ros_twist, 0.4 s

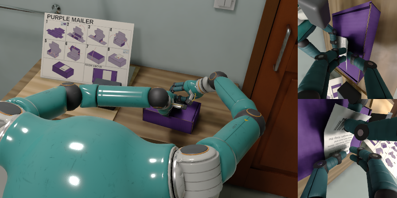R 653 -91 90, 24 70 -67, -12 71 69, 6, tips 0 -10 144, 12 13 146, -12 13 146. L 573 -90 98, 69 -9 -72, -71 9 -70, 0, tips 0 5 146, 12 -10 146, -12 -9 146. Base. Camera -446 -235 995, 75 17 -64, 26 -97 4

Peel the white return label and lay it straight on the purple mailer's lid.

right_twist: {linear: {x: -0.003, y: 0.000, z: -0.018}, angular: {x: 0.00, y: 0.00, z: 0.00}}
right_gripper: {position: 0.012}
right_thumb: {thumb_x: 0.000, thumb_y: -0.006, thumb_z: 0.004}
right_index: {index_x: 0.000, index_y: 0.000, index_z: 0.000}
right_middle: {middle_x: 0.000, middle_y: 0.000, middle_z: 0.000}
left_twist: {linear: {x: 0.000, y: 0.000, z: 0.000}, angular: {x: 0.00, y: 0.00, z: 0.00}}
left_gripper: {position: 0.000}
left_thumb: {thumb_x: 0.000, thumb_y: 0.000, thumb_z: 0.000}
left_index: {index_x: 0.000, index_y: 0.000, index_z: 0.000}
left_middle: {middle_x: 0.000, middle_y: 0.000, middle_z: 0.000}
cmd_vel: {linear: {x: 0.000, y: 0.000}, angular: {z: 0.000}}
